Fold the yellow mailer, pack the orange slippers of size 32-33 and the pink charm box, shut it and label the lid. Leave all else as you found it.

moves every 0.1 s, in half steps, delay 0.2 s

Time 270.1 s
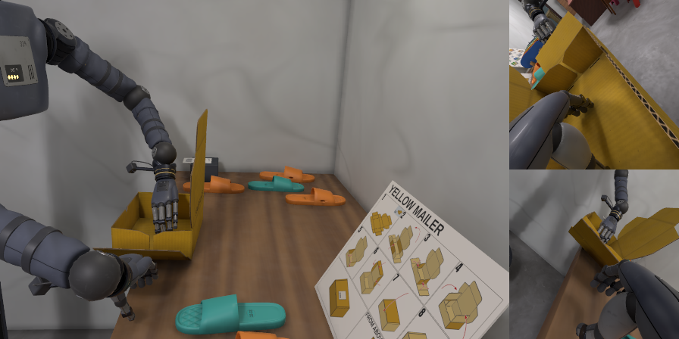C515 R445617434515592535491466593058t515511625i521583625m504583625r488584622l472585609e374554414 L440623538516599498497503600096t515514622i521394624m504393625r488393622l472395602e399542625

hold
R500500500 Lt502495502
Lt502494502
R500498500
hold
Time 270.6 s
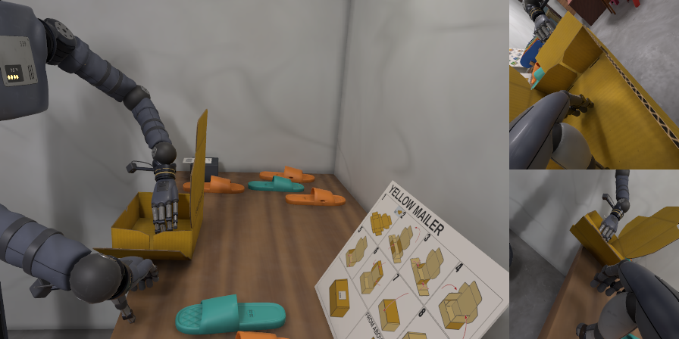C515 R446617434515592535491466594058t515511625i521583625m504583625r488584622l472585609e375554415 L440624538516599498497502600096t515514622i521394624m504393625r488393622l472395602e399542625

Lt502493502m501502501
Li500501500
Lt502492502
Lt502492502
hold
Lt502493502m501503501
Lt502494501
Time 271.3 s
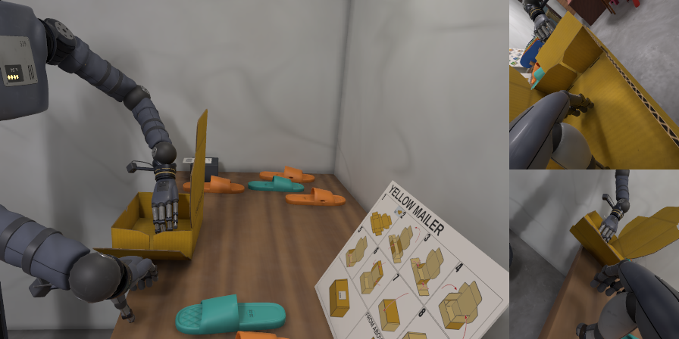C515 R445617434515592535491466594058t515511625i521583625m504583625r488584622l472585609e374555415 L440623538517599498497502600096t515513622i521395624m504392625r488393622l472395602e399542625

Lt502495501
hold
Lt501495501m501504501
Li500499500
Lm500505500
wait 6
Lm501502501
hold
hold
Lm500502501
hold
Lm500501501
Lt502496501
hold
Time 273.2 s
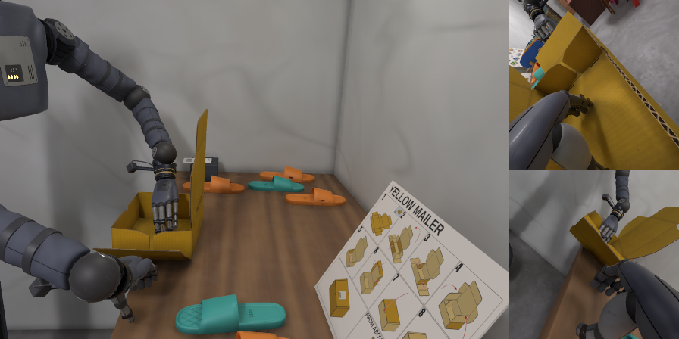C515 R445617434515592535491466594058t515511625i521583625m504583625r488584622l472585609e374555415 L440623538517599498497502600096t515512622i521394624m504395626r488393622l472395602e399542625

hold
hold
hold
Lm500500501
Lm501500500
Lm500499500
hold
hold
hold
hold
Lm500499500
hold
hold
hold
hold
hold
Lm500498500
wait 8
Lt503496501
hold
hold
Lm500498499
hold
hold
hold
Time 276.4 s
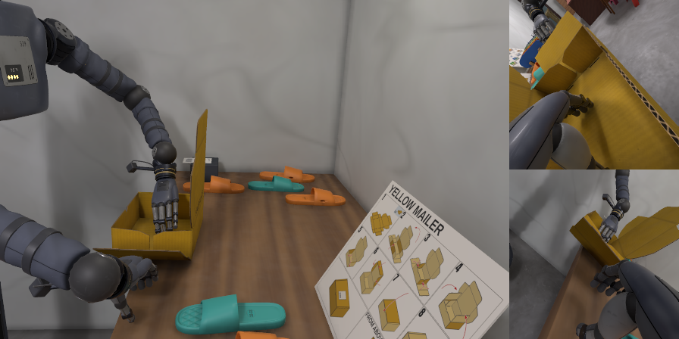C515 R445617434515592535491466594058t515511625i521583625m504583625r488584622l472585609e374555415 L440623538516599499497502600096t515512622i521394624m504393625r488393622l472395602e399542625

Li500501501m500500501
Lm500501501
hold
hold
hold
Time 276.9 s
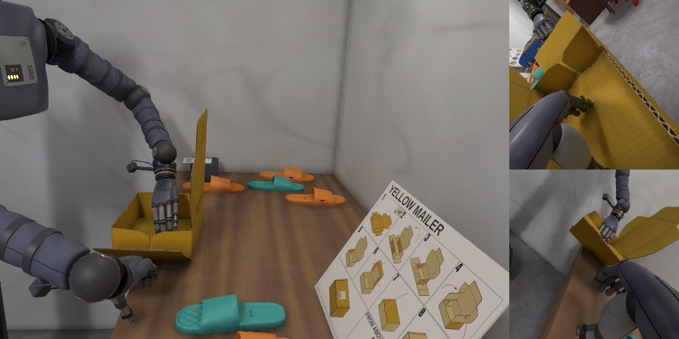C515 R445617434515592535491466594058t515511625i521583625m504583625r488584622l472585609e374555415 L440623538516599499497502600096t515512622i521395624m504392625r488393622l472395602e399542625

hold
Lm500501501
Lt502496501i500499500
Lm500502501
Lm500502500
Li500499500
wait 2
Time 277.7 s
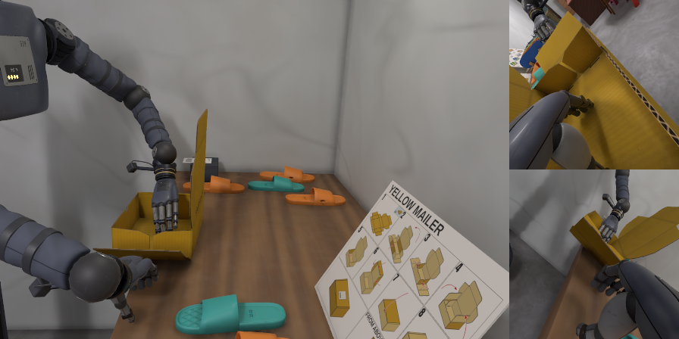C515 R445617434515592535491466594058t515511625i521583625m504583625r488584622l472585609e374555415 L440623538516599499497502600096t515512622i521394624m504393625r488393622l472395602e399542625

R501492522
R501482545500502500500 Lm500503500
R499474557e471512493
R498472560
R499472562
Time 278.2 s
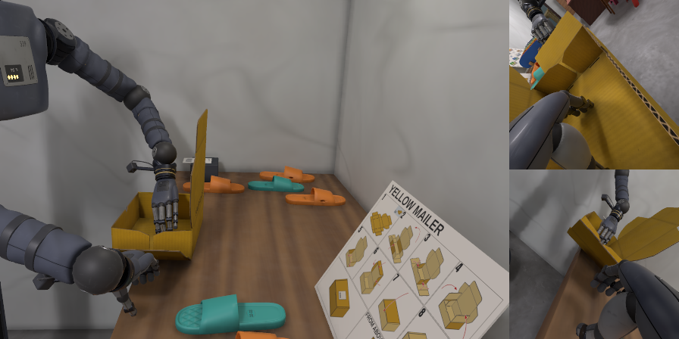C515 R446615439515592535491466594058t515511625i521583625m504583625r488584622l472585609e372556415 L440623538516599499497502600096t515513622i521395624m504393625r488393622l472395602e399542625

R500472564
R501466561500502500500 Lm501501501
R499462557
R499458553m499500500
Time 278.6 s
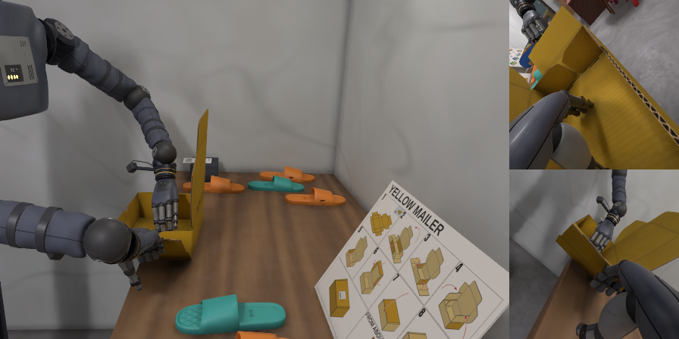C515 R445608454516593535492466594058t515511625i521583625m504583625r488584622l472585609e367559415 L440623538516599499497502600096t515513622i521395624m504394625r488393622l472395602e399542625

R499458553
R501462556
R500466559
R499472562
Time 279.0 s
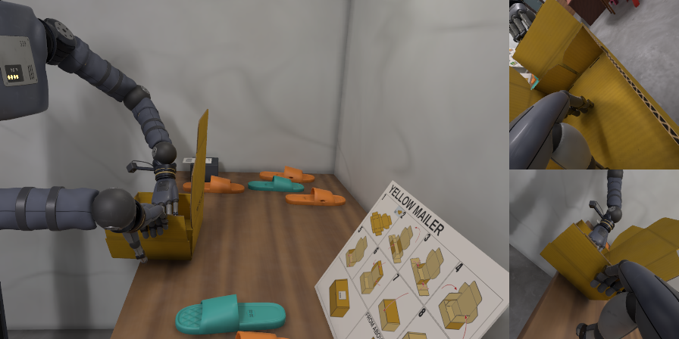C515 R445600464516593534493467594058t515510625i521583625m504583625r488584622l472585609e366559415 L440623538517599499497502600096t515512622i521395624m504394625r488393622l472395602e399542625

R500476564
R499482566
R499488566 Lm500500501
R499502566m501501500
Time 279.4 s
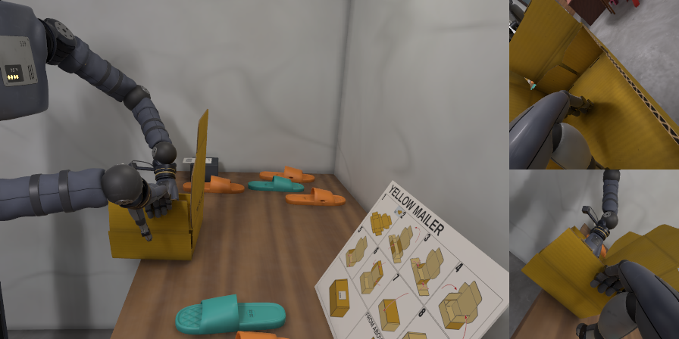C515 R445594477516593534492467594058t515510625i521583625m503583625r488584622l472585609e368561418 L440623538517599499497502600096t515512622i521395624m504394625r488393622l472395602e399542625

R499516564
R499530562m501502501
R500544555m500501500 Li500499500
R500554543
